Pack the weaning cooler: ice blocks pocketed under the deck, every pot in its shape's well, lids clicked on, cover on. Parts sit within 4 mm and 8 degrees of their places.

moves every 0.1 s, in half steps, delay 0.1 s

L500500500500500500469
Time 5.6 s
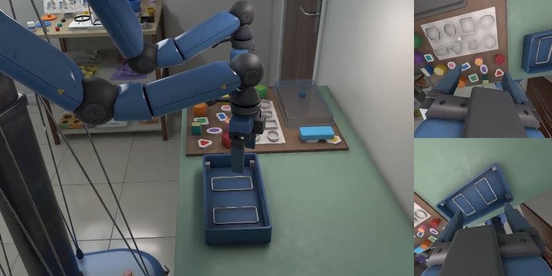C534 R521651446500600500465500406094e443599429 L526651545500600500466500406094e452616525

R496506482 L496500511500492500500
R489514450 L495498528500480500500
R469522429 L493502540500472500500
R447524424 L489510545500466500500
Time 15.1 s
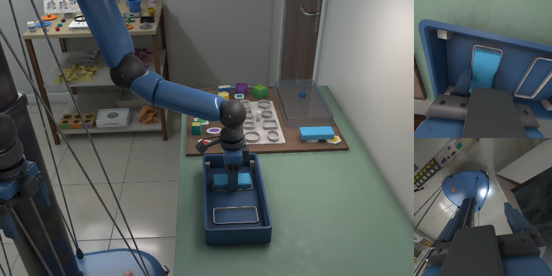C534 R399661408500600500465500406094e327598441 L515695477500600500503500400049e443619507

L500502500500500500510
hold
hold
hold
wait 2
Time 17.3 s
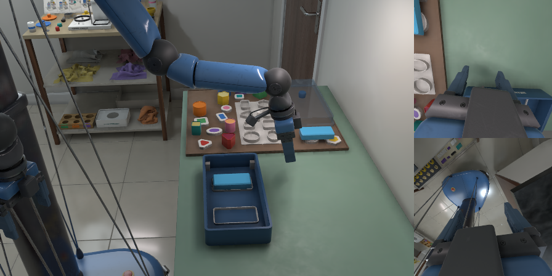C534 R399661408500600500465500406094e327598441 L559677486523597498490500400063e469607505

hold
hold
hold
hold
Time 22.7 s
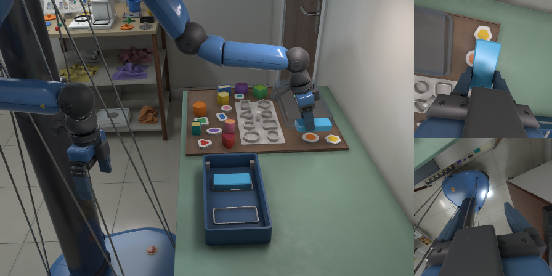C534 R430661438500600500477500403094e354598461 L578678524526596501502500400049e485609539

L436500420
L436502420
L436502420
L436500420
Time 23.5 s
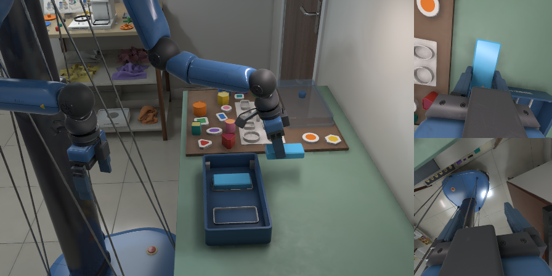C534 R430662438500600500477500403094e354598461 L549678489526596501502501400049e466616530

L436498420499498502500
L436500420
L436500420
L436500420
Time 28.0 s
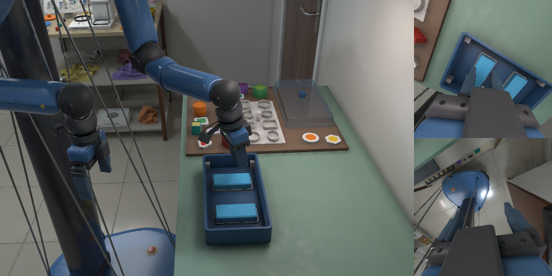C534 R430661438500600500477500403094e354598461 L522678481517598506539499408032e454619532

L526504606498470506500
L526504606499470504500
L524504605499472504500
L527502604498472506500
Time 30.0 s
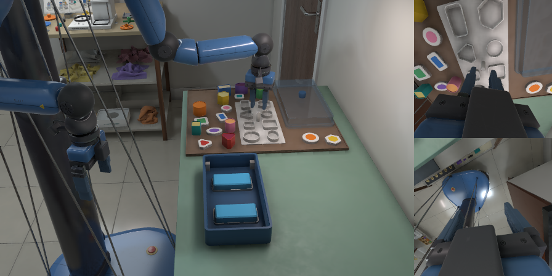C534 R430662438500600500477500403094e354598461 L543682564500600500594500466032e465618552

L500546500
L500550500
L500544500
L500526500
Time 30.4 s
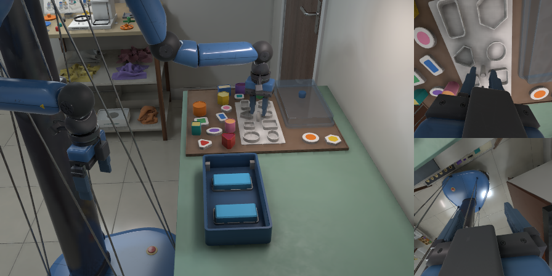C534 R430661438500600500477500403094e354598461 L543690565500600500594500466032e466618552

L500508500
hold
L498500499501500498474
hold
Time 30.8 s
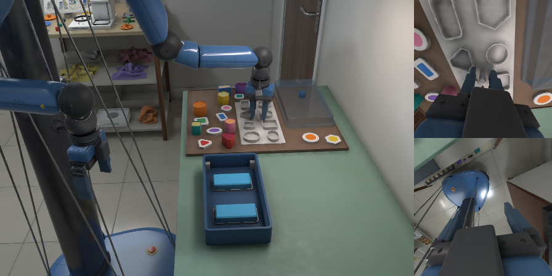C534 R430661438500600500477500403094e354598461 L544694565500600500594500466032e466617552

hold
hold
hold
hold
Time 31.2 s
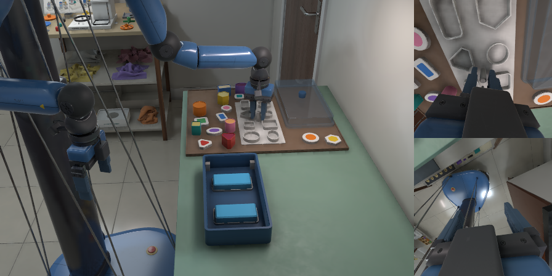C534 R430661438500600500477500403094e354598461 L543694564501600501594500466020e466618552

hold
hold
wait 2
L500478500
L500456500
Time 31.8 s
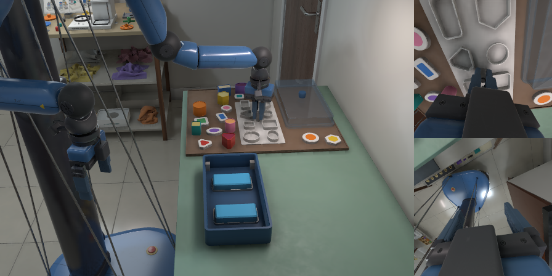C534 R430662438500600500477500403094e354598461 L543693564500600501594500466013e466618552

L502442501
L499438497499504502500
L496448486499516502500
L494466475500528500500
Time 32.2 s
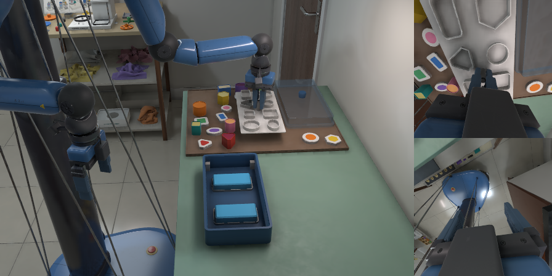C534 R430661438500600500477500403094e354598461 L543681564500600500593500463013e464618552

L491482463500536500500
L489490458500538500500
L487494456500538500500
L487498456500538500500
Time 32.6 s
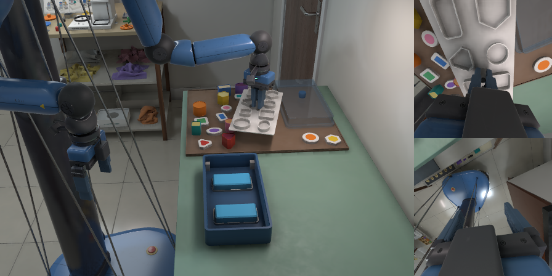C534 R430661438500600500477500403094e354598461 L541677556501600501580500440013e461619550

L490500454500538500500
L490498454498536499500
L487498456498536499500
L487500456500538500500
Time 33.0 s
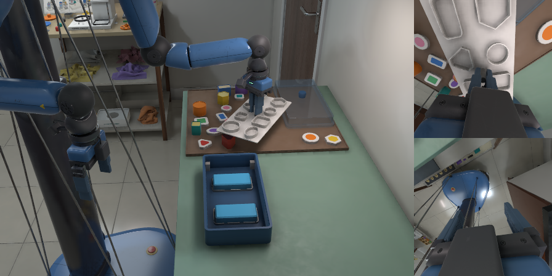C534 R430661438500600500477500403094e354598461 L539677546501600500559500419013e458620547

L489498456500538500500
L489498456500536500500
L487498456499536502500
L488498454499538502500
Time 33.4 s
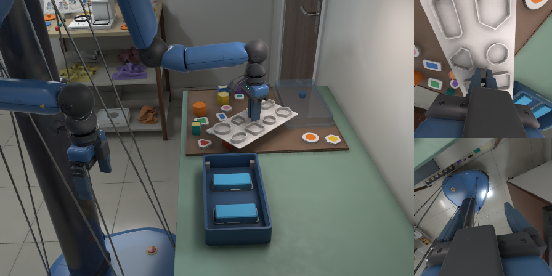C534 R430661438500600500477500403094e354598461 L536677536501600500534500406013e456620546

L487498456500538500500
L487500456500538500500
L487500456498538499500
L489498456498536499500
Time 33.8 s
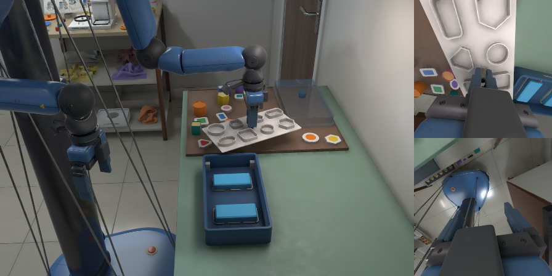C534 R430662438500600500477500403094e354598461 L533678526500600500504500400013e455620544

L489498456500536500500
L490498454500538500500
L488498454500538500500
L487498456500536500500
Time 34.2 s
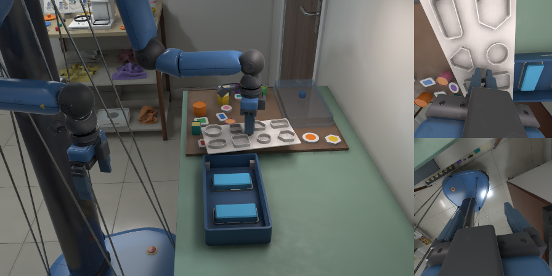C534 R430661438500600500477500403094e354598461 L531677516501600500476500403013e455620542

L487498456500536500500
L489498456500538500500
L489498456499538502500
L487498456497538501500
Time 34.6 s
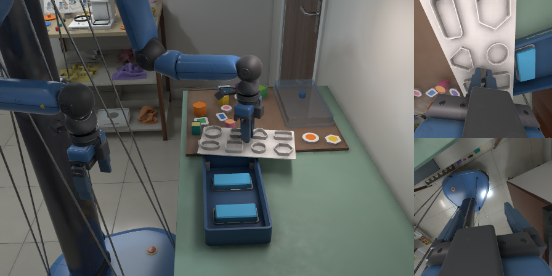C534 R430661438500600500477500403094e354598461 L528677507500600500449500414013e455620540

L487498456498538499500
L488498454500536500500
L488498454500536500500
L487498456500538500500
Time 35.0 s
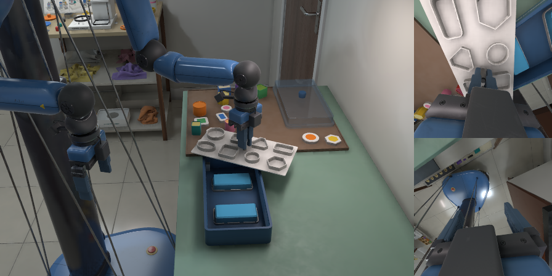C534 R430661438500600500477500403094e354598461 L525677496500600500427500432013e456620537

L489500456500538500500
L489498456500538500500
L487498456500536500500
L487498456498536499500
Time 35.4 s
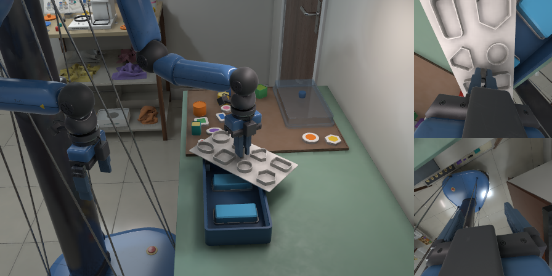C534 R430662438500600500477500403094e354598461 L523678487500600500410500456013e458619534

L489498456498538499500
L489498456500538500500
L487498456500538500500
L488498454500538500500
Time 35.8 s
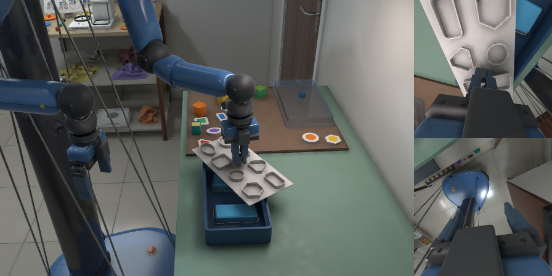C534 R430661438500600500477500403094e354598461 L520678477500600500401500484013e459618530

L489498456500536500500
L489498456499536502500
L487498456499538502500
L487500458500536500500
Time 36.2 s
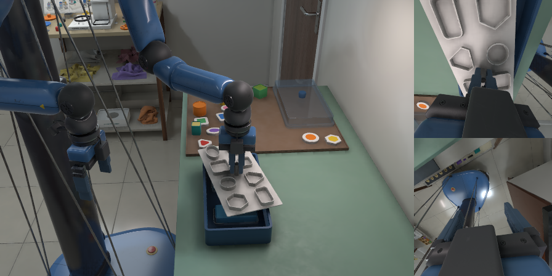C534 R430662438500600500477500403094e354598461 L518678467499600500401499513013e461616525

L490504465498530499500
L494506475498524499500
L496504486
L499500497500504500500
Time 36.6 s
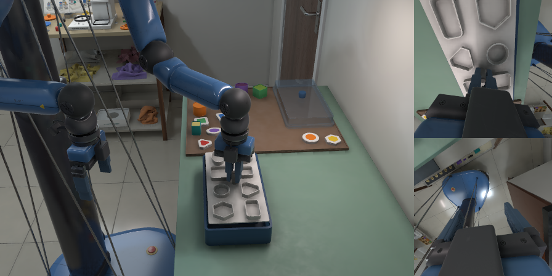C534 R430662438500600500477500403094e354598461 L516679460500600500406500534013e463614520

hold
hold
L500508500500498500500
L500520500
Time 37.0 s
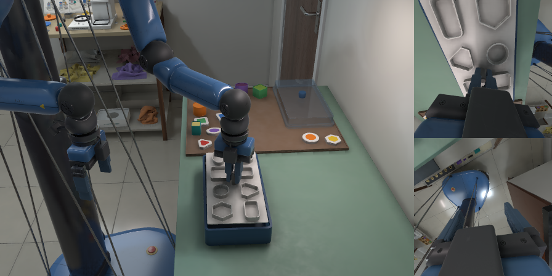C534 R430661438500600500477500403094e354598461 L516679460500600499406500534013e463614520

L500528500500498500500
L500528500
L500522500
L500514500
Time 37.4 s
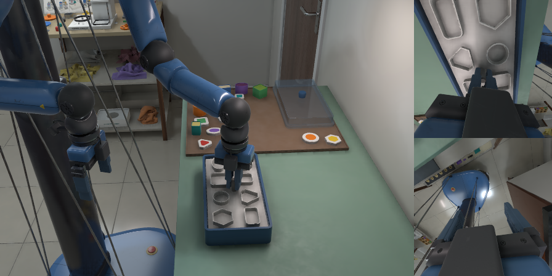C534 R430662438500600500477500403094e354598461 L516686460499600500406499533013e463614519

L500506500
hold
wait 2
L499504502499500502510
hold
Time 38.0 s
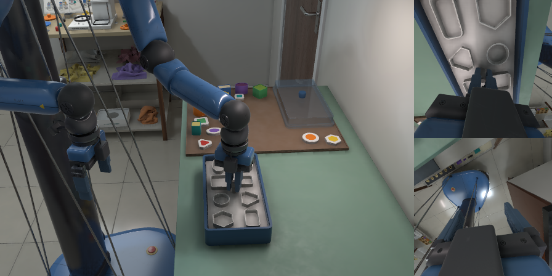C534 R430662438500600500477500403094e354598461 L516687460500600499406500533013e464614519

hold
hold
L500502500500500500500
hold
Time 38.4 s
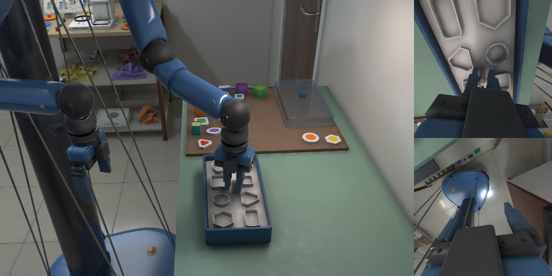C534 R430662438500600500477500403094e354598461 L516687460499600499406499533023e464614519

L500492500
L500478500
L500464500
L500456500
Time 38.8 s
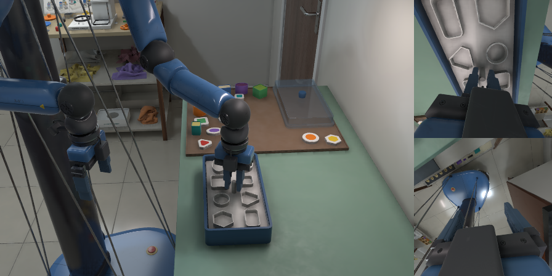C534 R430662438500600500477500403094e354598461 L516685460499600499406500533023e463614519

L501458521500492500527
L501464559500478500500
L500478590500468500500
L500496608502466501500
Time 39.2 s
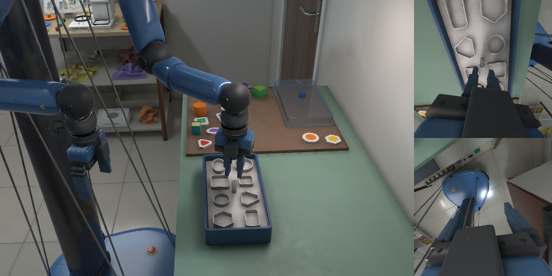C534 R430662437500600500477500403094e354598461 L516676466500600499403500526023e461616524

L500508614502464501500
L500512614502464501500
L502512610500464500500
L502512610500464500500
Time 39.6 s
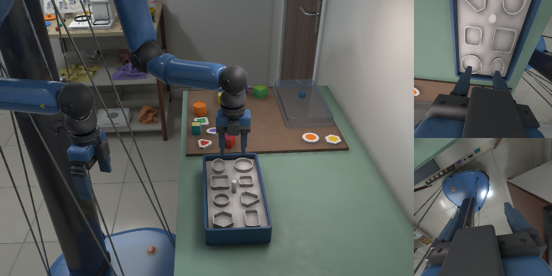C534 R430661438500600500477500403094e354598461 L516676490500600499400500499050e452620537

L499512611502464501500
L501512612502466501500
L501514612503466499500
L501514612503464499500
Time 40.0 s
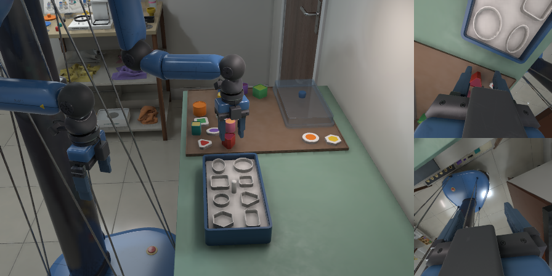C534 R430662438500600500477500403094e354598461 L517679514500600498404499472050e443622546

L501512612502464501500
L502512610502464501500
L502512602502466501500
L501512585502472501500
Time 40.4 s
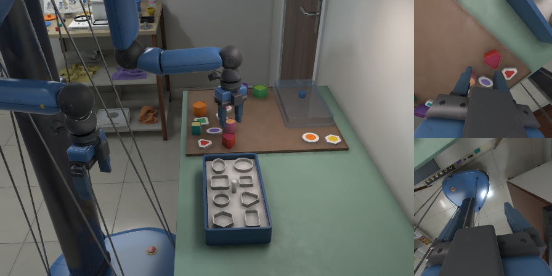C534 R430661438500600500477500403094e354598461 L517681538500600499415499447050e437622548

L500510557503482499500
L502506526503492499500
hold
hold
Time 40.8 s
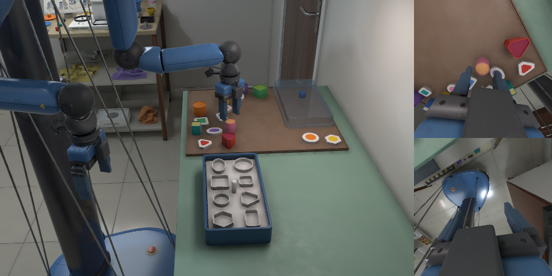C534 R430661438500600500477500403094e354598461 L517683551500600499423499436050e437622548

hold
hold
L500520500
L500540500
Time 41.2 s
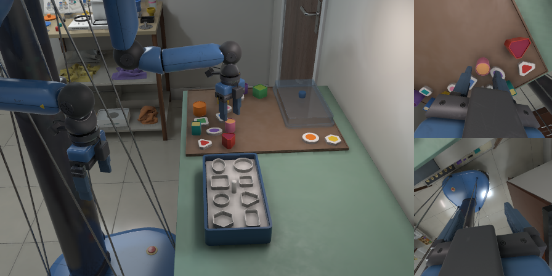C534 R430662438500600500477500403094e354598461 L517683551500600500423500436050e437622548

L500544500
L500538500
L500522500
hold
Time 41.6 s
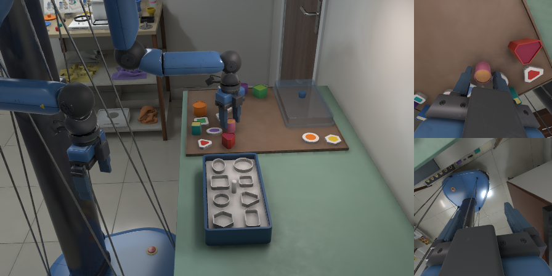C534 R430661438500600500477500403094e354598461 L517692551500600500423500436050e438622548

hold
L500500500500500500475
hold
hold
hold
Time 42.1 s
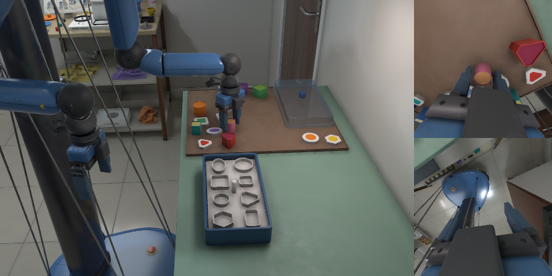C534 R430661438500600500477500403094e354598461 L517693551500600500423500436048e438622548

hold
hold
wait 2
L498480499
L499458497
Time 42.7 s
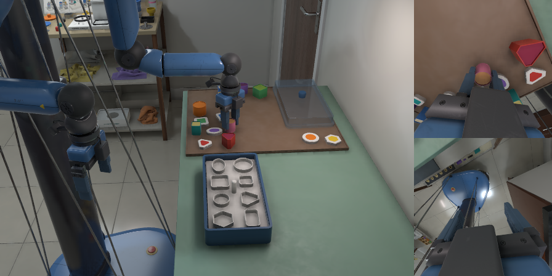C534 R430661438500600500477500403094e354598461 L517693551500600500423500436035e438622548

L499444483
L497440465
L494452437
L492468411
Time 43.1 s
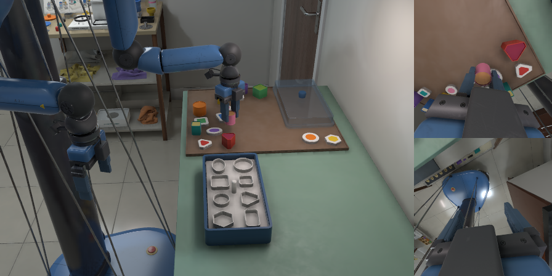C534 R430661438500600500477500403094e354598461 L517682547500600500423500436035e436622548

L490482398
L490490396
L490494396
L490492396
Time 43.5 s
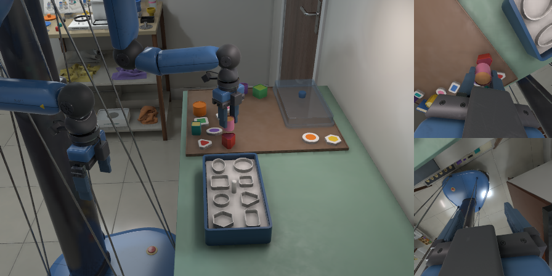C534 R430662438500600500477500403094e354598461 L514677526500600500423501436035e437622548

L490492396
L490492396
L491492394
L491492394
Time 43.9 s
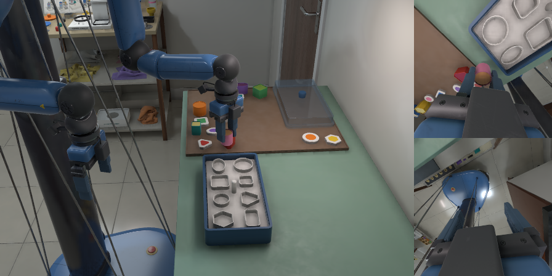C534 R430661438500600500477500403094e354598461 L512675504500600500423500436035e443622544

L491492394
L491490394
L491490394
L490492396
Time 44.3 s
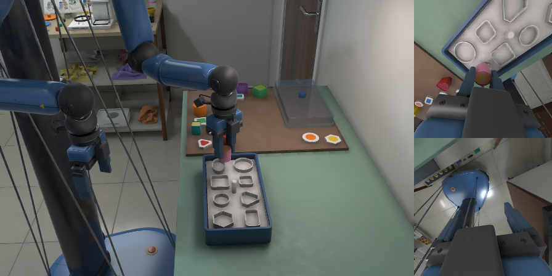C534 R430661438500600500477500403094e354598461 L510674481500600500423500436035e451620535

L490494396
L491498400
L493510420
L495520446
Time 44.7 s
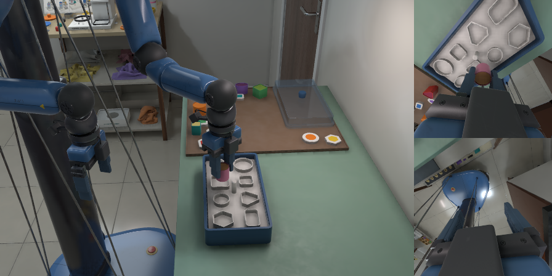C534 R430661438500600500477500403094e354598461 L508673458500600500423500436035e459616521

L496514473
L498504493
L499500502500500500500
hold
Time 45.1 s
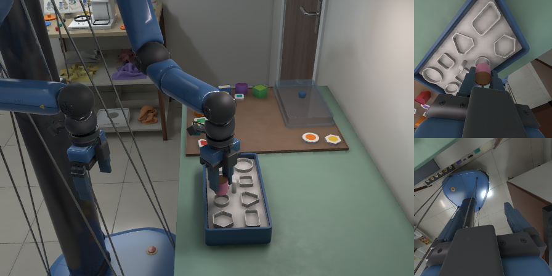C534 R430662437500600500477500403094e354598461 L507676450500600500423500436035e460613516

L502502501
L503520499
L500540500
L499540502
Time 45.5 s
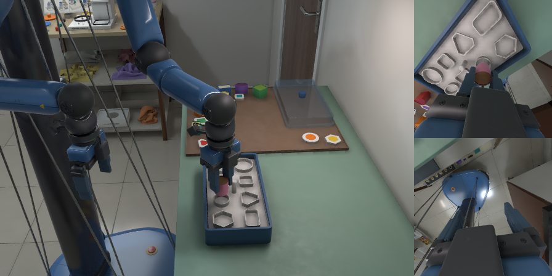C534 R430661438500600500477500403094e354598461 L507677451500600500423500436035e461613516

L499530502
L500520500
L500512500
L500504500
